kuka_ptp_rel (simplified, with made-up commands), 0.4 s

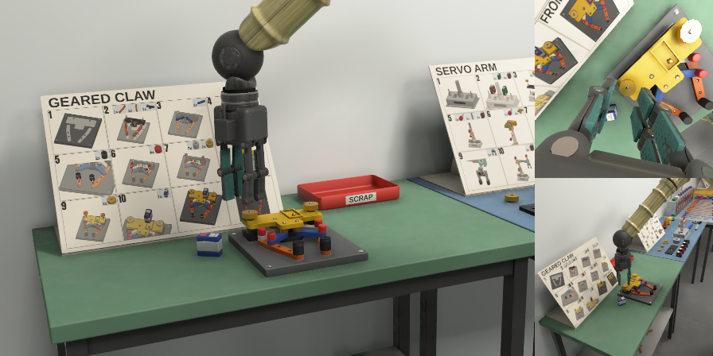R joints 124 -2 17 77 -18 -49 115, 882 -54 863, 1 0 -100, -100 4 -1, 34. Torso joints 568. Base. Camera 55 869 1188, 62 -74 -24, -77 -63 -4

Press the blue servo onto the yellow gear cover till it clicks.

PTP_REL {A1 -3.28, A2 3.01, A3 8.01, A4 -2.85, A5 -10.43, A6 -3.72, A7 -29.84}
